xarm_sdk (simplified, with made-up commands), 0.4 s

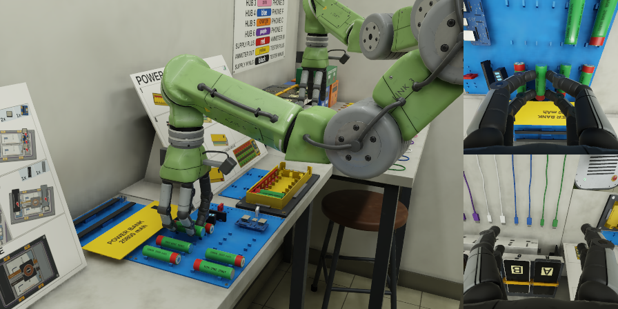R 328 -514 144, 0 0 -100, 0 100 0, 126, tips 18 -74 147, 18 74 147, -18 74 147, -18 -75 146. L 442 105 30, 0 0 -100, 10 99 0, 12, tips 19 14 147, 18 -14 146, -18 -14 146, -18 14 146. Base. Camera 127 829 420, 29 -90 -31, -95 -32 3
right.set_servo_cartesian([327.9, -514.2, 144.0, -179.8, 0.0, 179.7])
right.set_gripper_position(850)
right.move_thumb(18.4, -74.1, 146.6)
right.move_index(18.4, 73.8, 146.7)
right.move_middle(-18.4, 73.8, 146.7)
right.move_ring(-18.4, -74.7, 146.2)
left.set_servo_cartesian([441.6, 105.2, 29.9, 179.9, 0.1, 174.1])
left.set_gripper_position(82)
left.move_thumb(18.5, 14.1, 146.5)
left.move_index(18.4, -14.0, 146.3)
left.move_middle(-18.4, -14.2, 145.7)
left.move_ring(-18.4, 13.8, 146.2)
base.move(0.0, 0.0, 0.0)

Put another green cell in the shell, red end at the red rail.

right.set_servo_cartesian([327.5, -514.4, 143.9, -179.8, 0.0, 179.7])
right.move_thumb(18.4, -73.8, 146.7)
right.move_index(18.4, 73.6, 146.7)
right.move_middle(-18.4, 73.6, 146.7)
right.move_ring(-18.4, -74.3, 146.3)
left.set_servo_cartesian([414.4, 41.4, 60.5, 176.5, 0.1, 174.1])
left.set_gripper_position(0)
left.move_thumb(18.5, 2.9, 142.0)
left.move_index(18.4, 2.2, 139.9)
left.move_middle(-18.4, -1.0, 140.2)
left.move_ring(-18.4, -2.1, 139.7)
base.move(-0.1, 0.0, 0.0)
